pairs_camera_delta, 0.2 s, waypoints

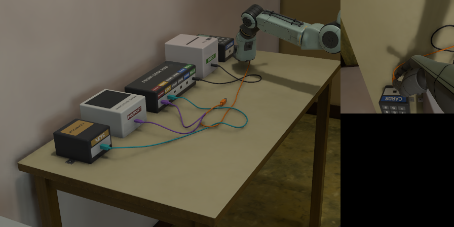R 284 -265 2316, -24 -12 96, 13 98 15, 0, tips 26 62 142, 28 86 152, 7 49 77, -13 45 71. Base. Camera 805, -5 -91 -42

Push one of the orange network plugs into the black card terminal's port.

position x=-8 y=+5 z=+15 rotation rx=+0.0 ry=-0.2 rz=-1.9 thumb thumb_x=+1 thumb_y=+10 thumb_z=-5 index index_x=+0 index_y=-11 index_z=-2 middle middle_x=+0 middle_y=+0 middle_z=+0 ring ring_x=+0 ring_y=+0 ring_z=+0 | base forward=+0 left=+0 turn_left=+0.0
